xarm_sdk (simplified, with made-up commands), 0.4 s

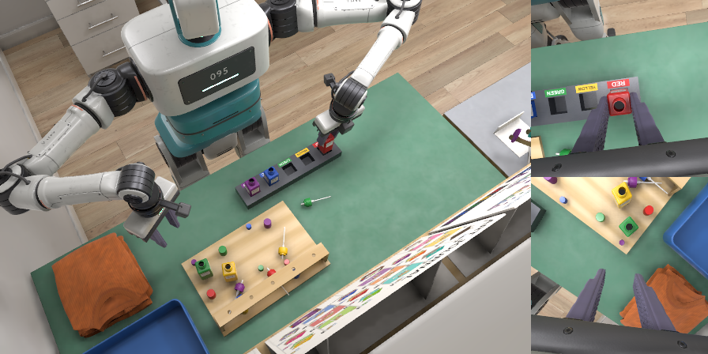R 376 -284 196, 0 0 -100, 52 -85 0, 45. L 304 238 97, -21 -1 -98, -3 100 0, 33. Base. Camera 836 -251 1178, -42 22 -88, 51 86 -3
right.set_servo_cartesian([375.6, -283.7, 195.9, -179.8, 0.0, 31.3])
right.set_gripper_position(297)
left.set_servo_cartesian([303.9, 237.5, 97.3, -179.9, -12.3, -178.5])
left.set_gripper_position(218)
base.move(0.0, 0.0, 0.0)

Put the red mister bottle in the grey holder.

left.set_servo_cartesian([304.1, 237.2, 76.0, -179.8, -11.8, -178.6])
left.set_gripper_position(152)
base.move(-0.1, 0.0, 0.0)
